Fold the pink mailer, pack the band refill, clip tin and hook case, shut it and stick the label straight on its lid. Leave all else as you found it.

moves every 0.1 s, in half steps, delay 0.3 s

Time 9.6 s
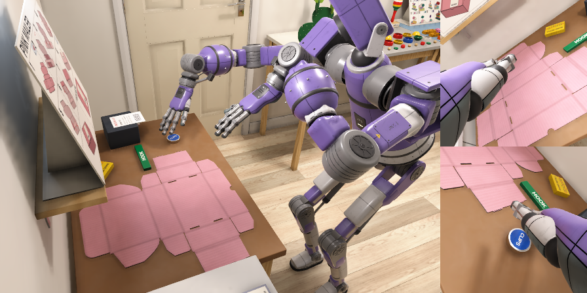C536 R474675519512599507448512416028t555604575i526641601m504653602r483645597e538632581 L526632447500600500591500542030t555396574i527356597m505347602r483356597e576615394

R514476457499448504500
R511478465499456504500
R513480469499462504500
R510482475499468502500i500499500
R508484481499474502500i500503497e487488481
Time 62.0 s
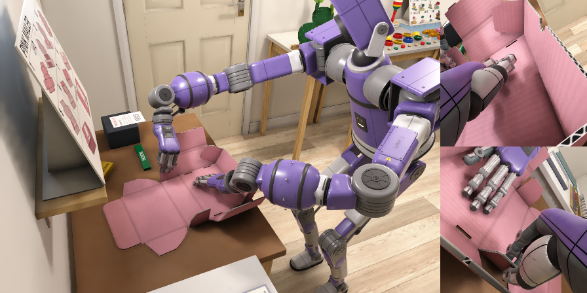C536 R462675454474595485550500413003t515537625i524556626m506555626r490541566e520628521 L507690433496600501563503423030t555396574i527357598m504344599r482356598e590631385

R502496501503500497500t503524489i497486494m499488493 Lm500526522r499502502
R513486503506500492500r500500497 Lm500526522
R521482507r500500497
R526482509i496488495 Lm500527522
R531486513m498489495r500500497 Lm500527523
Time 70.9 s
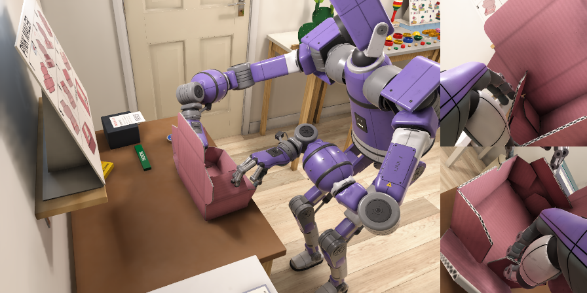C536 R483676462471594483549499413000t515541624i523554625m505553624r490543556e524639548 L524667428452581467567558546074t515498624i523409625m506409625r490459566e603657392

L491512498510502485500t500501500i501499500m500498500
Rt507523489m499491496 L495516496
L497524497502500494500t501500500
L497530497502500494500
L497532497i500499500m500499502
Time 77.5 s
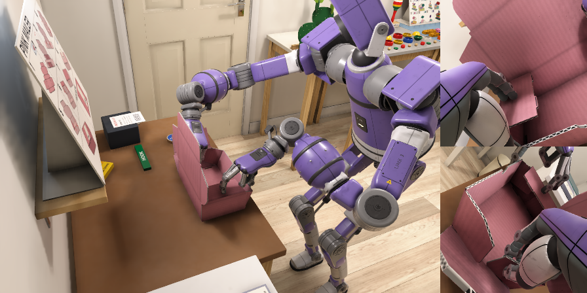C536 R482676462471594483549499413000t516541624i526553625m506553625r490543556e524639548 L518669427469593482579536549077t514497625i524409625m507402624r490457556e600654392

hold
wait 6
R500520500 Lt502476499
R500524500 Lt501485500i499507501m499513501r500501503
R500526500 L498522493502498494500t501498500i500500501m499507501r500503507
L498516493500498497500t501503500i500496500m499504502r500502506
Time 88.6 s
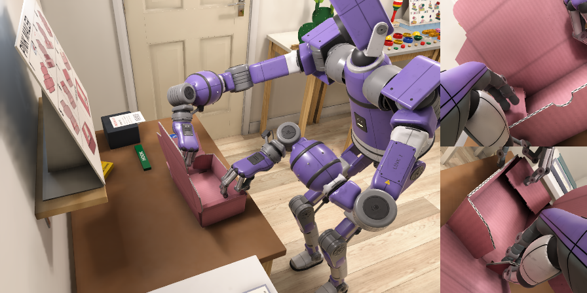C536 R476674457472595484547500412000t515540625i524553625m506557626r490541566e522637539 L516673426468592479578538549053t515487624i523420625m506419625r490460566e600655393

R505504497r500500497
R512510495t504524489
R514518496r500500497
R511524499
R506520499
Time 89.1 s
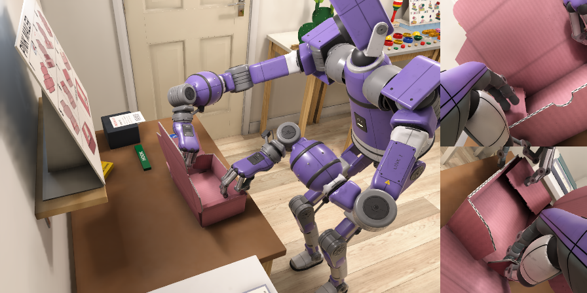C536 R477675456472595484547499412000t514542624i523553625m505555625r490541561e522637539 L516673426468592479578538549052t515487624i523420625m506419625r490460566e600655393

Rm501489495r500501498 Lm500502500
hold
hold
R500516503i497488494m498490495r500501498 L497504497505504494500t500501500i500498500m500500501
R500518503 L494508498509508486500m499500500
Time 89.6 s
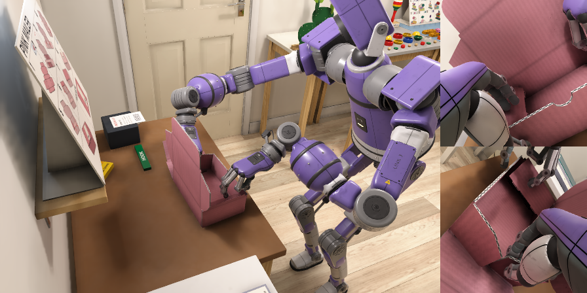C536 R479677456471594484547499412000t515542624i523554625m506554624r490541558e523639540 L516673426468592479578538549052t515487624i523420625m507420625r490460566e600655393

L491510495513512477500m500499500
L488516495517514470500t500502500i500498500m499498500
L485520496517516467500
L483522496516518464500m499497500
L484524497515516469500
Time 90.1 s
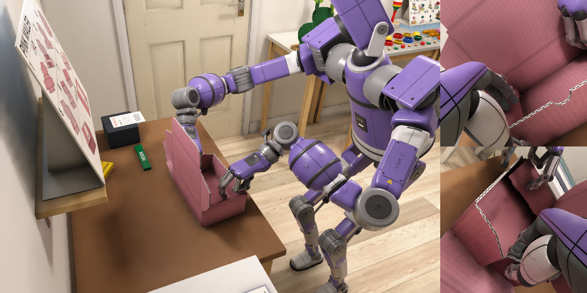C536 R479677456471594484547499412000t514542624i522554625m505555624r490542556e523639540 L515674426477596487585527546054t515488624i524418625m507419625r490460566e600654392

L484526497513514472500
L487530497509510476500m499498501e482488503
L490528497507506482500
L495532496506502487500
L497536495505500488500m501501500r500499501
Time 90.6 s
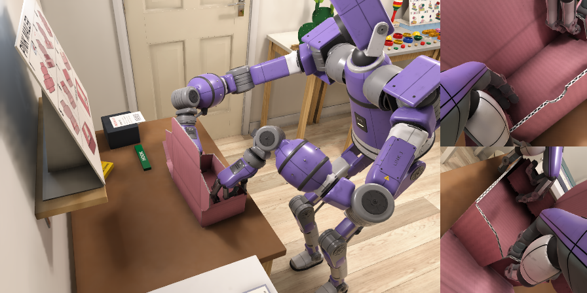C536 R479677456471594484547499412000t514542624i522554625m505555624r490542556e523639540 L513679427503600501594497535057t515489624i524417625m506417625r490460566e595650392

L498532493
R498518499t503523490i499487495m500489495r500501500 Lt501496501i500499501r500499502
Lt501494501
hold
R495504496500500500500 Lt501492501i500498501
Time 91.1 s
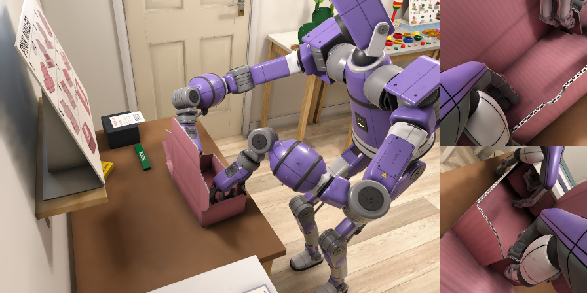C536 R479677456471594483547499412000t514542624i522554625m505555624r490542556e523639540 L512681427508600502594492533061t515494624i524418625m506417625r490460565e592649393

Lt501492501i501497501r501499501
Lt501491501m501499501
hold
R497504497500500500500 Li501495500r500500501
Lt500496500i501494500
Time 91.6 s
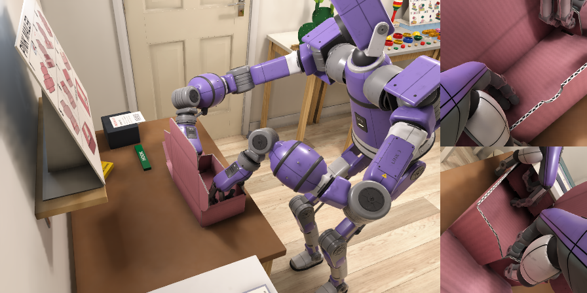C536 R479676456470594483547499412000t514542624i523554625m506555624r490543556e523639540 L512681427507600503594492533056t515490625i524419625m506418625r490460566e593649393

Lm500497502
Li500494501m500497502
R497504497 Lt500497500i500493501
Lm500496502r500500499
Li501492500
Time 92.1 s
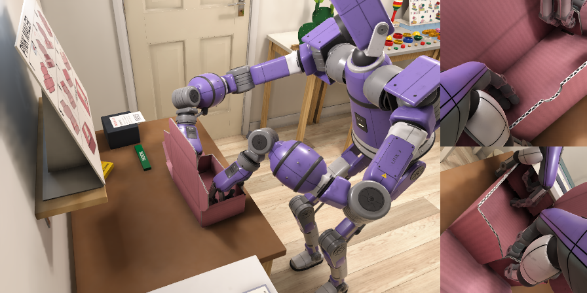C536 R479676456470594483547499412000t514542624i523554625m506555625r490543556e523639540 L512681427508600503594492533055t515488625i524419625m507418625r490460567e593649393

Lt500498499
Li501491500m500495501
Rt501513495i499492497m500494497 Li501490500
Rt500501500i500499500m500499500 Lm500494501
Rt500499500i500501500m500501500 Lt499499500i501489500
Rt500499500i500502500m500502500 Lm500493502
Rt500499500i500502500m500502500 Li501488501
Rt500498500i500503500m500503500
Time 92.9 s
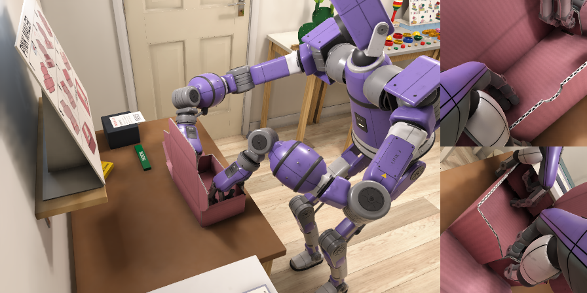C536 R479676456470594483547499412000t514541624i523555625m506555625r490543556e523639540 L511681427508600503594492532055t515489624i524419625m506418625r490460566e593649393

Rt501490499i500508500m500508500r500499503 Lt500499501i501487500m500492502
Rt501490500r500499505 Lt500500501
Rr500499505 Li501486499
Rr500499505
Rr500499505 Li501486499m500492501
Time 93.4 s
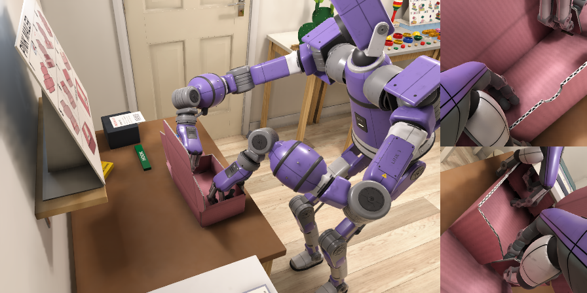C536 R479676456470594483547499412007t514537624i523559625m506559625r490543556e523639540 L512681427508600503594492532055t515489624i523419626m506418625r490460566e593649393

Rr500499504
R497500500503500497500t500496500i500504500m500504500r500499503 Lt500499500
R499496502504500495500t500495500i500506500m500505500 Lm500491502
R502482501505500494500 Lr499500500
R503460500504502495500 Li500494501m500495502
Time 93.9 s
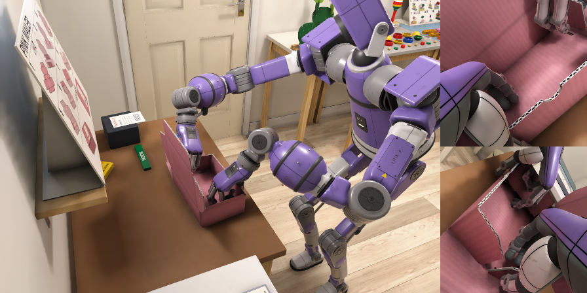C536 R479676456470594483547499412021t515529625i523564625m506565625r490541564e523639540 L512681427508600503594492532059t515490625i524415625m506417625r490460566e593649393

R503442503502502491500 Lt500495500i500503501m500501501r500500499
R500440510497506485500 Lt501491499i499507500m500504499r501500497
R496446517492508475500 Lt501489499i499508500m500505499
R495450525487510469500 Lt501492499i499506500m500503499r500500497
R493456533485512467500 Lt500494500i500504501m500500501r500500497
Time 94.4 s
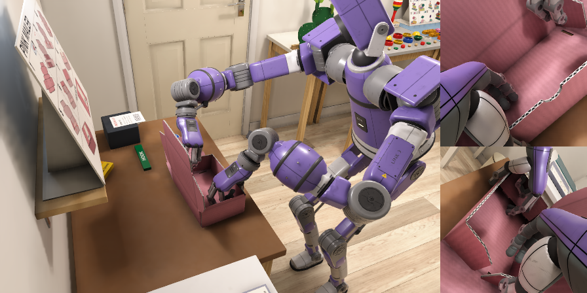C536 R480668457474596486546499411031t515524624i523570625m506569625r490540566e522635540 L511681427507600503594492532059t515490625i524413625m506418625r489460566e593649393

R486468548483512468500 Lt500496500i500503501m500498501
R479484566479512472500 Lt500498500r500500497
R469500588475514477500 Lt500498500i500502500m500497500r500499498
R463514602474516481500e522518565 Lt500499500r500499500
R462520603473514483500e521514556
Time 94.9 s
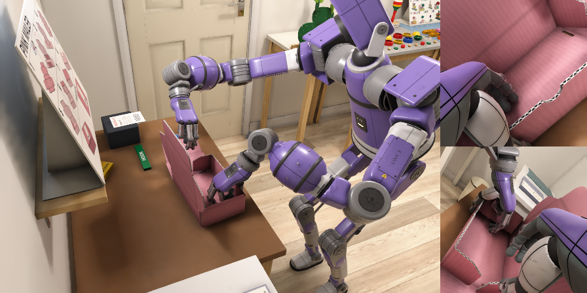C536 R480656464497597476536479409031t515524624i523570625m506570625r490540566e521633544 L511681427507600504594492532056t515489624i524414625m506421625r490460562e593649393

R466534589473512486500 Lt500499500r500500502
R475562562472508487500 Li500501501r500501503
R492572519476502491500
R507562479479494493500
R517530451483486496500 Lm500498501
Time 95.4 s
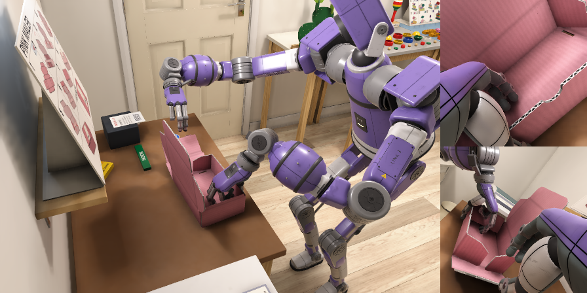C536 R472658488509588453519452414031t515524624i523570625m506570625r490540566e526637558 L511681427507600503594492533058t515490624i524414624m506420624r490459561e593649393

R522500438485480496500m500502501 Lr500500501
R525480432487478494500m500504502 Lm500498501
R525470432487476494500 Lr500500502
R522474435488478495500 Lt500498501
R522482435491482495500
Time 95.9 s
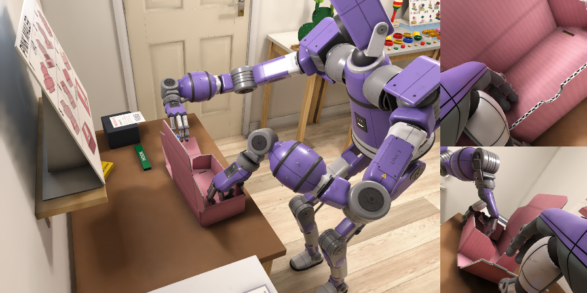C536 R475668484517577438520436426031t515524625i523570625m506569625r490540566e527644550 L511681427507600503594492533059t515491624i524414625m506420625r490460563e593649393

R521496437493486496500 Lt500496501i500503501
R519510443494490498500t500504499 Lt500491500i500504501m500501500r500499499
R518518450498492499500t500505499 Lt500486500i499507501m500503500r501499497
R515522460506496502500 Lt501480498i499510500m500506499
R510522472516498508500t500503500e500502503 Lt500485499i499509500m500505499r500500497
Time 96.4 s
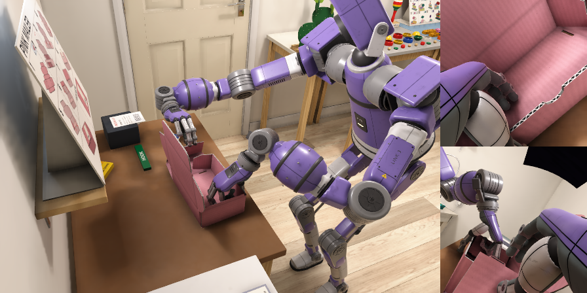C536 R482662468531569435530428437035t515520625i523570625m506570625r490540566e524642535 L511681427507600503594493533063t515494624i524413625m506419625r490460565e593649393

R505518481525500513500t499499500e499496517 Lt500492500i500506501m500501500r500500497
R504520485533500517500t498495501 Lt500495500i500505501m500497501
R506524484537500518500t498492502 Lt500497500i500504501m500496501r500499497
R506532484537500518500t497490503 Lt500498500i500503501
R506544484536500516500t497487503 Lt500499500i500502500m500497500r500499500
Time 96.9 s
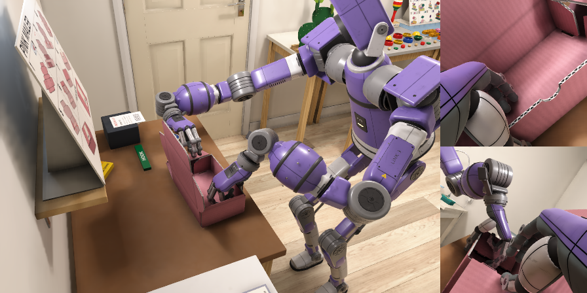C536 R485665460530576442536435433024t516531623i523570625m506570625r490540566e524642532 L511681427507600503594492533054t515488624i524414625m506424624r490459561e593649393

R506554484533502517500t497484504 Lr500500502
R506558484527500512500t496480504 Lt500499500r500501503
R507560485519500508500t495477505 Lt500501500i500502501r500501503
Rt495474506 Lt500499500i500504501m500500501r500501503
Rt494472506 Lm500498501
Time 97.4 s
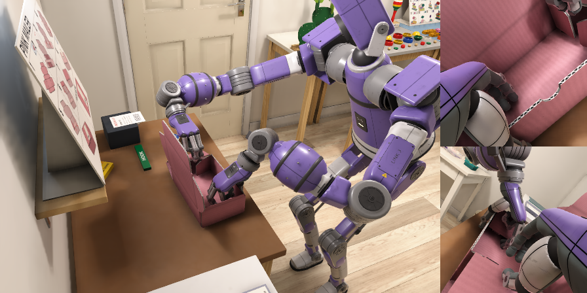C536 R485667459516593468543464417019t517536620i523570625m506570625r490540566e522637534 L511681427507600503594492533057t515489624i524413625m506420625r490458559e593649393

R494506495501500498500t494468505i500501500m500501500 L494506495501500498500t500499500
Rt494466505 Lr500500502
R494506495496500499500t496477501 Lm500501500
Rt499493500
Rt500503500
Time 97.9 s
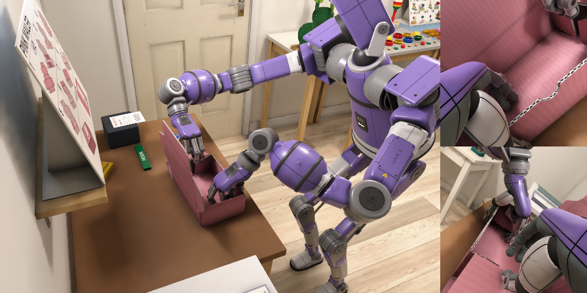C536 R486667459512597477545474414032t515523624i523570625m506570625r490540566e521636534 L511681427506600503594493533057t515488625i524413625m506419625r490460562e593649393

Rt501509500
Rt502512500
Rt502513499
Rt503514499
Rt503514498
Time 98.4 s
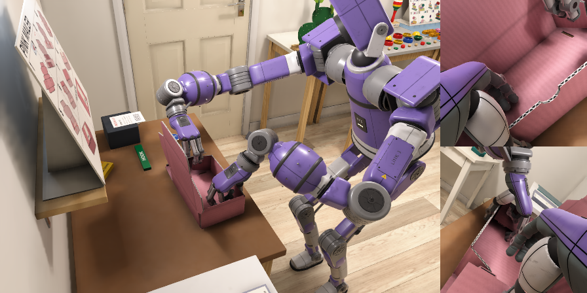C536 R485668458512596476545473415052t512504626i523571625m506571625r490540566e521636534 L511681426507600503594493533056t515489624i523415625m506420625r490460564e593649393

Rt503513498
Rt503511498
Rt503509499
Rt503508499
Rt503506500
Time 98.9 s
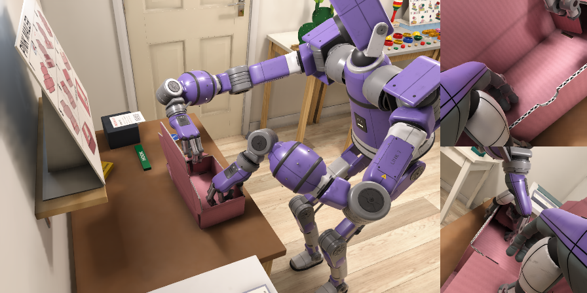C536 R485667459512596475545473415038t513519624i523571625m506571625r490540566e521636534 L511681426507600503594493533056t515489624i523416625m506420625r490460564e593649393

Rt503505500
Rt502502501i500499500m500499500
R500494500497502497500t501502500i500498499m500498499 L500516500
R500480503491504495500t500499501i500499500m500499500 L500526500
R497460513485508493500 L502528501
R491446524482512490500
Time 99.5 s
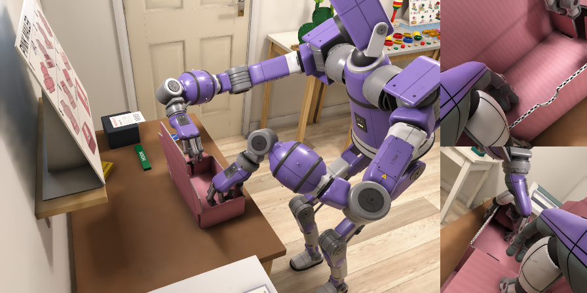C536 R485667459512596475545473415031t515525624i523571625m506571625r490540566e521636534 L511681426507600503594493533056t515489624i523416625m506420625r490460564e593649393

R479454548478518489500t501499500
R470472574475524490500
R465498590473528488500e527524584
R465514587470526489500
R469524566475520492500
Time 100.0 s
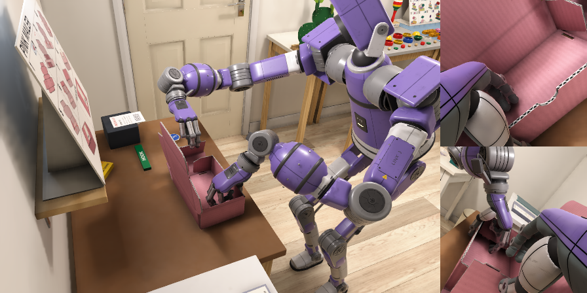C536 R483656465515591460533457416032t515523625i523570625m506570625r490540566e522637541 L510681426505600503594495533055t515490624i523417625m506421625r490460564e593649393

R476528548481514495500t500501500
R487520525490508497500
hold
R497502500498500499500
hold
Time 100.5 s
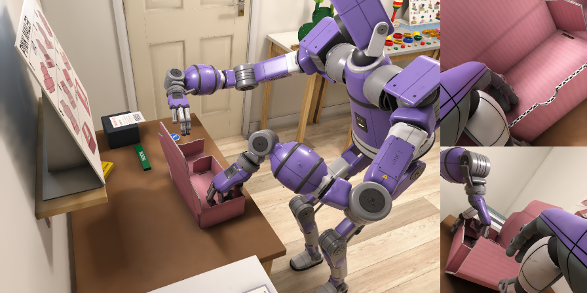C536 R476659482511579440515438423032t515523625i523570625m506570625r490540566e529644557 L510681426504600503594495533055t515490624i523417625m506421625r490460564e593649393

R497502497
R497504497
R498516493496498499500
R499530486488496498500
R504546473483494496500
R510554459478494495500
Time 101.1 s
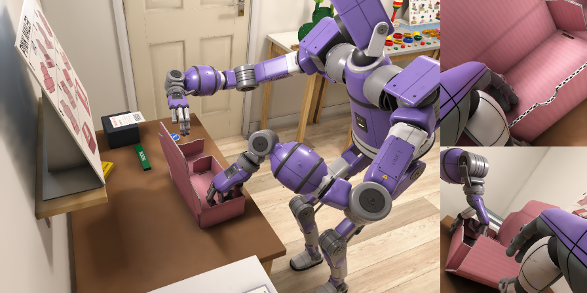C536 R476660483511578438514437423031t516524625i523570625m506570625r490540566e530645557 L510681426504600503594495533055t515490624i523417625m506421625r490460564e593649393

R517548451481492495500
R519536451485490496500
R518518450493488499500
R517502451500488500500
R515488453504484501500
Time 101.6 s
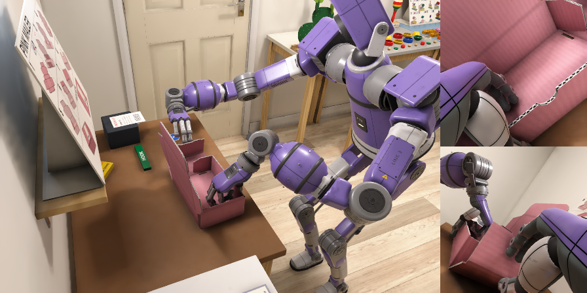C536 R478669475517568428516426434031t516524625i523570625m506570625r490540566e531651548 L510681426504600503594495533055t515490624i523417625m506421625r490460564e593649393

R514482455509482502500i501499500
R510482454512478505500
R507484459516478506500
R504492470522484511500t499500500
R502500481531494515500i499500500e487476503
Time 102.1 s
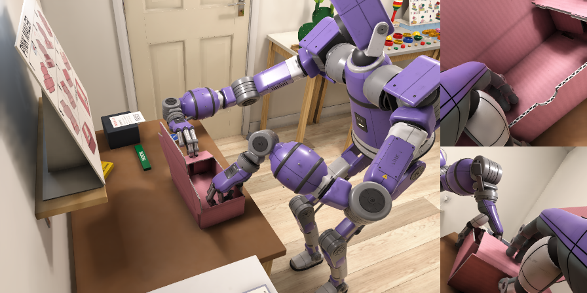C536 R484669463526567431524426437031t516524625i524570625m506570625r490540566e528649537 L510681426504600503594495533055t515490624i523417625m506421625r490460564e593649393

R502510488534500518500e492484519
R502516491534500518500t499501499
R503524490534500518500
R502530491534500518500
R502530491530500514500
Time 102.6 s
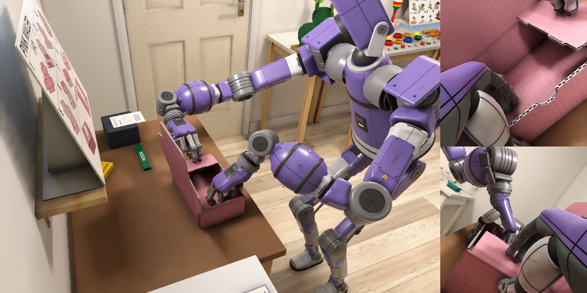C536 R485668457525583450538444426032t515523625i524569625m506570625r490540566e524641532 L510681426504600503594495533055t515489624i523417625m506421625r490460564e593649393

R501524493521500509500t500500501
R498516496512500505500i501500500m501499500
hold
hold
Rm500499500
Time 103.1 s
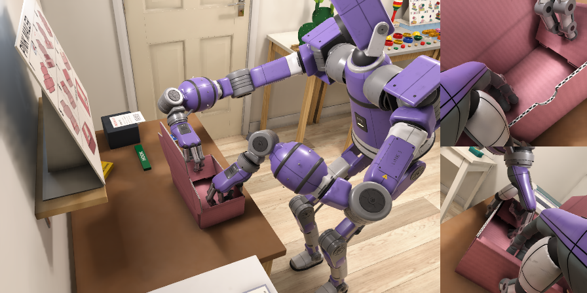C536 R486674456513596474544471415032t515524624i523570625m506570625r490540566e523639532 L510681426504600503594495533055t515489624i523417625m506421625r490460564e593649393

Rt500503500
R498506499501502506500t501504499i499498500m499499500
R498508499503502513500t501513497i499494499m499494499r500500499
R500512500503502521500t502524492i498488497m499489496r500500497
R501512498506502528500t504533486i498483494m499484493
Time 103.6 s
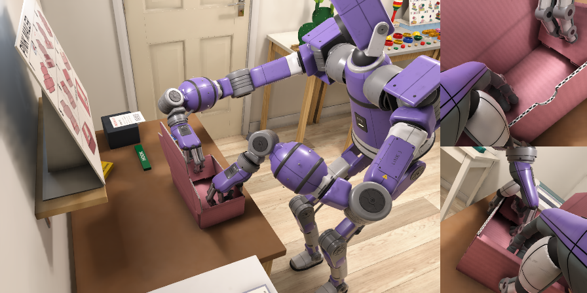C536 R486674456512596476544473414030t515525625i524570625m507570625r490540566e523639532 L510681426504600503594495533055t515489624i523417625m506421625r490460564e593649393

R501512498505502532500i498486495r500500497
R504510495502502535500t503527489i499489497m500490497r500500497
R504512495498506534500t503525490
R504516495493508533500t502523491m500493498r500500497e513514547
R501518496494506529500t502520492i499494499m500494498r500501497
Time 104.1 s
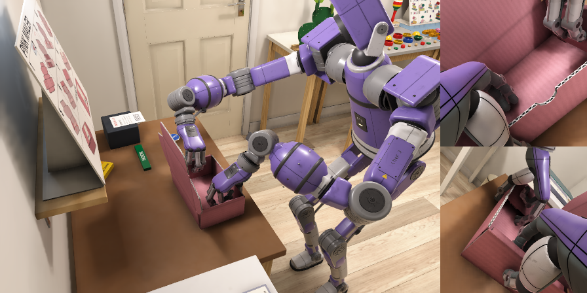C536 R485676457489597480547488412009t515536621i523561623m506561622r490540562e524641539 L510681426504600503594495533055t515489624i523418625m506421625r490460564e593649393

R501520496496504520500t501518493i499495499m500496498
R498518496497502510500t502523489i499492497m499493496r500501498
Rt502524489i499491497r500501498
R495510496494496498500t503527488i499488496m499489496
R498502496484492494500r500501499
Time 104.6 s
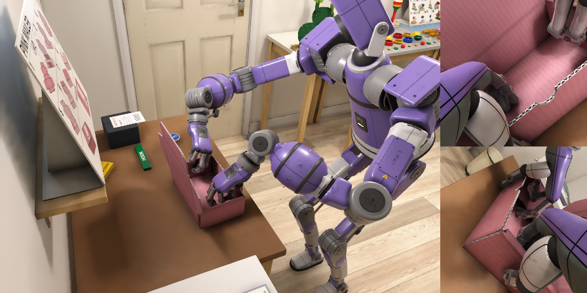C536 R485677457464591478544496410009t515536622i523560624m506560623r490541558e526643549 L510681426504600503594495533055t515489624i523417625m506421625r490460564e593649393

R498494496478490492500
R498490496478490492500
R497488495484492494500t502524489
R498490493i498490496m500490495
R501500493
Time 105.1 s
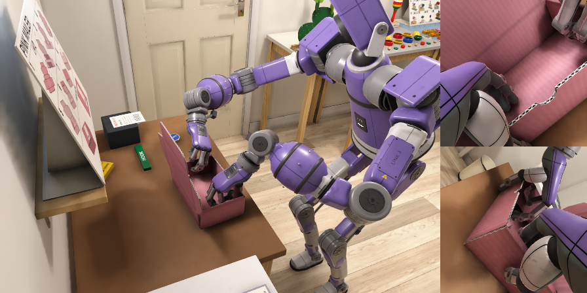C536 R485677458468589467548486413004t515539621i524558623m506559623r490543556e528645552 L510681426504600503594495533055t515489624i523418625m506421625r490460564e593649393

R501512493
R501520493
R501528493
R501538493
R501546493t505524488
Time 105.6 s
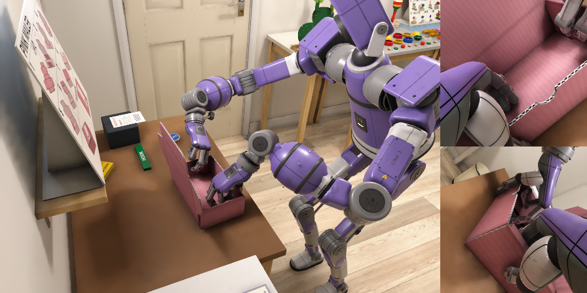C536 R485677458469587462550481415004t515540621i523558624m506559623r490543556e529646552 L510681426504600503594495533055t515489624i523417625m506421625r490460564e593649393

R501548493
hold
hold
R501546493
R501550493
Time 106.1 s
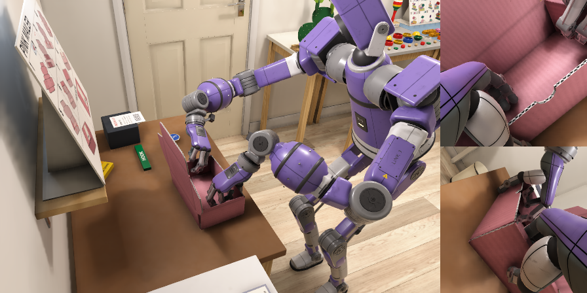C536 R485678458468586461549480415003t512541620i523558624m506560623r490543556e530648552 L510681426504600503594495533055t515489624i523416625m506420625r490460564e593649393

hold
hold
Lt500501500m500497501
Rt506518494i498491497m499491497 Lt500499500m500500501
R501550493t505512497i499494498m500494498r499500499 Lt500501500m501497501
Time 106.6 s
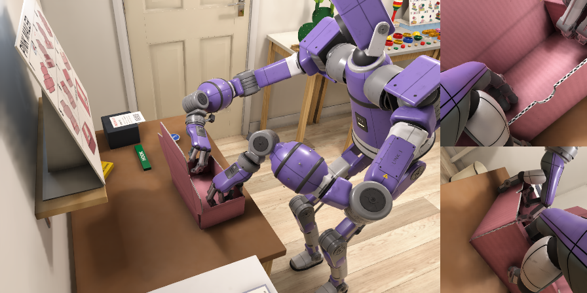C536 R485679458468586460550479416003t512542620i523559624m506560623r490543557e530648552 L511681426504600503594495533055t515488625i523416625m506420625r489460564e593649393

R501552493t505508499i499496499m500495499
Rt505507499i500497499m500497499
Rt504506499i500499500
Rt504506499m500499500 Lt500501500r501500502
Rt503505499 Lm500496501
Rt503505499i499500500 Lr501500502
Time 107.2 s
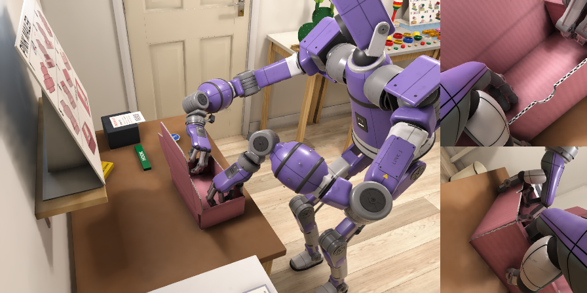C536 R485679458468586460550479416005t513539622i523558624m506560623r490543555e530648552 L511681426504600503594495533056t515489624i523416625m506420625r489460564e593649393

Rt503505499 L500526500m501495501
Rt503504499 Li502502501m501495501r500500501
R500536497505498497500m499500500 Lm501494501
R497514497501500498500
R497504497500500500500t501502500m501500500 Lm500494501
R497504497t499500500m501500500
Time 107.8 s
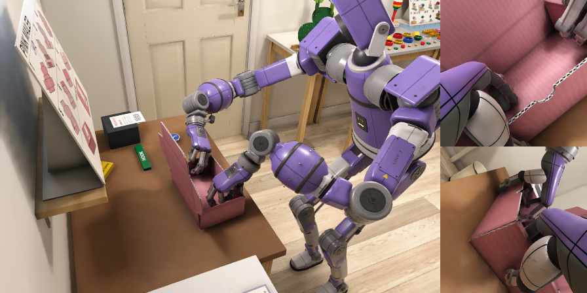C536 R485679457468585459550479416007t513537623i522559624m506560624r490543555e530649552 L511681426504600503594495533057t515490624i523416625m506419625r490460566e593649393

Rt500499500i500501500m501500500 Li502500500
Rt500498500i500502500m500501500
Rm500502500
Rt500501500i500499500m499500500 Lm500495502
R497496497504500495500t500497500i500502500m500503500r500501500 Li503500501
R498486496512502492500 Lr499499500
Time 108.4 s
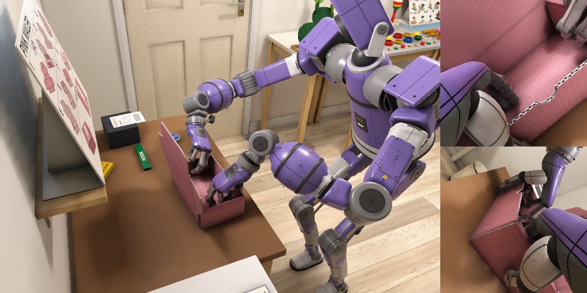C536 R485679457467585459550479416010t513536623i522561624m507561624r489543555e531649552 L510681426504600503594495533058t515490624i523417625m507417625r490460566e593649393

R499464492518504484500 Lm500494502
R499444492523506478500t501496501i500503501m500502501r501498504e464446471
R498428493526510475500t501496501i501503501m500502501r501497506 Lt501500500
R499420494526514472500 Li500499500
R507440485522522474500t501497500i501502500m500502500r500499505 Lr501500500
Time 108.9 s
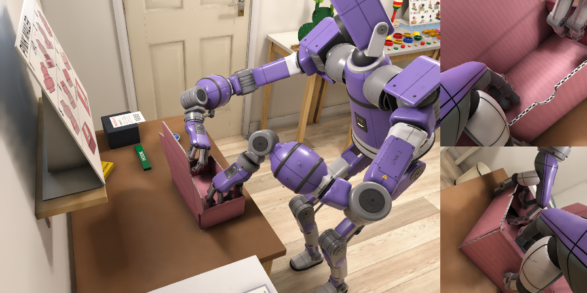C536 R485674457473591468547483413016t513532623i522563624m507564624r489544555e528645550 L510681426504600503594495533058t515490624i525417626m506417625r489459566e593649393

R514472470518528478500t501497500m500501500r500499504
R520498460514534483500r500499504 Li499499500
R524504455513536485500t500499501m500501501 Lm501493502
R524506458511536486500i500501501 Lt499500500
R523510457511536486500 Lr500501500
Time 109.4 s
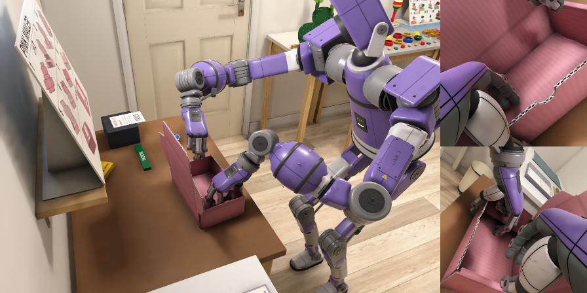C536 R488660453490599489528492404024t515527624i524566625m507567625r490540564e521633541 L510681426504600502594495533058t515490624i525417625m506417625r490459566e593649393

R517538467509528489500
R508576481504518495500 Lt500499500
R501598496501510498500 Li499499501r500500499
R498596499
R498576499500502500500e512528505 Lm502492503
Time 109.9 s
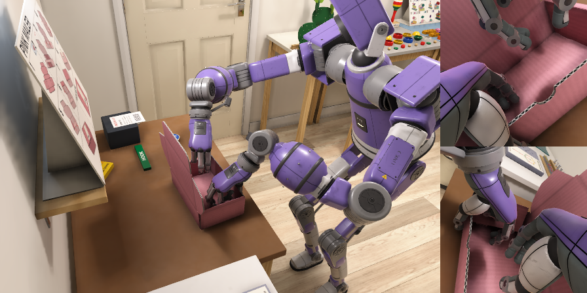C536 R494665444499600500499500400026t515527625i524567626m507568626r490540565e520633534 L510681426504600502594495533058t515490624i525417625m506417625r490460567e593649393

R498552499e507516504 Lt500501500i499498500
R497530500r500500501 L504510501t500502500i499495500m502492502
R497528500 L505486504
Ri500501500 L502452507502500494500i500498499
L496420507t500499500i500498499m500496499
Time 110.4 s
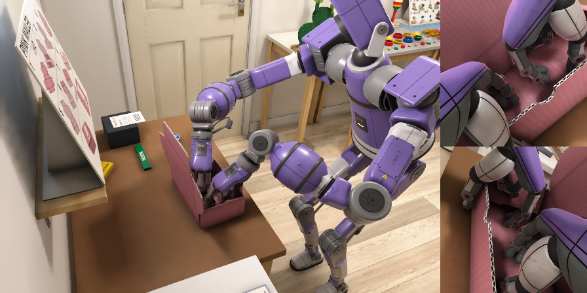C536 R494682444499600500495500400026t515526625i524567626m507567626r490540565e523641534 L510681426504600502594495533060t515490624i524416626m507414625r490460566e593649393

R499528504i500502500 L501406496499504504500t500495500i501504500m499505499e484458484
L508402478496510515500i501509500m498509498e508458468
L516414461494516523500t500496500i500512500m499511499e534468455
Rm499500500 L520428454494522526500t500497500i500505500m499512499
Ri500502500 L521456450495528525500t500497500i500504500m500505500
